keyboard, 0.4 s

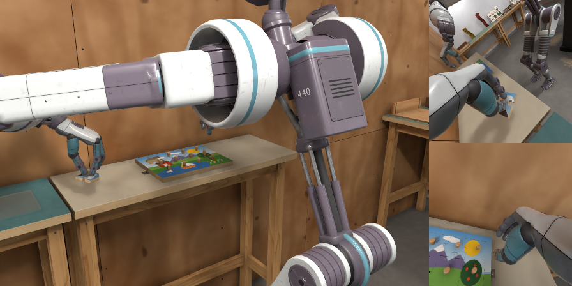R -31 438 1566, -12 99 8, -26 -11 96, 34, tips 21 31 154, 33 85 154, 9 85 155. L -403 463 1179, 3 100 0, -96 3 -27, 2, tips 22 -45 153, 34 -68 155, 9 -67 155. Base. Camera 552, 0 31 95, 100 1 0

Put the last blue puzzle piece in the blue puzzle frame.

R> d89 r17 w48 q23 l3 L> d33 w54 q31 x2
